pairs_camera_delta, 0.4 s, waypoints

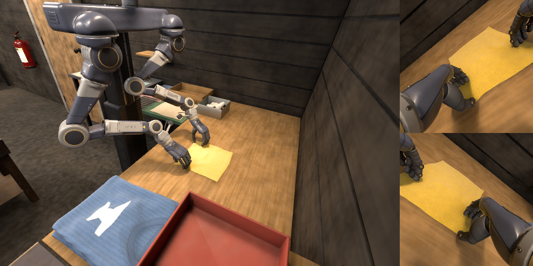R -94 149 942, 3 77 64, 93 20 -30, 44, tips 15 17 124, 21 76 125, 4 76 125, -12 76 122, -28 79 110. L -6 58 1088, -8 89 45, -83 -31 46, 44, tips 15 -17 124, 21 -76 125, 4 -76 125, -13 -76 121, -28 -78 109. Base. Camera 1469, 5 -83 -55

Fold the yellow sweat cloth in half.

R: position x=+0 y=+2 z=+1 rotation rx=-0.1 ry=+0.0 rz=+0.0 grip=-27 thumb thumb_x=+1 thumb_y=+19 thumb_z=-3 index index_x=+0 index_y=-10 index_z=-1 middle middle_x=+0 middle_y=-6 middle_z=-1 ring ring_x=+0 ring_y=-8 ring_z=+0 little little_x=+0 little_y=-8 little_z=+0 | L: position x=+0 y=+2 z=+0 rotation rx=-0.1 ry=+0.0 rz=+0.0 grip=-27 thumb thumb_x=+1 thumb_y=-20 thumb_z=-3 index index_x=+0 index_y=+10 index_z=-1 middle middle_x=+0 middle_y=+7 middle_z=-1 ring ring_x=+0 ring_y=+8 ring_z=+0 little little_x=+0 little_y=+7 little_z=+0 | base forward=+0 left=+0 turn_left=+0.0
